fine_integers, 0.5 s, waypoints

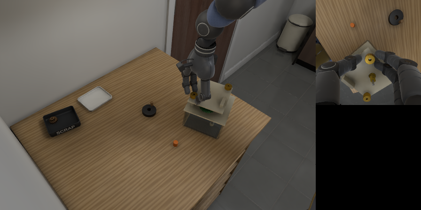R 640 -112 174, 1 0 -100, 86 -51 1, 30, tips 0 -27 177, 15 25 178, -15 26 178. Base. Camera 386 428 754, 41 -53 -74, -77 -63 3
64036,-11156,17387,27291,15541,134,3040,0,-2728,17686,1517,2542,17801,-1517,2583,17794,0,0,0

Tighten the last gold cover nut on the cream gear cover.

63972,-11261,17320,27071,15991,77,2427,0,-2127,17686,1517,2042,17801,-1517,2083,17794,-5,-2,-3
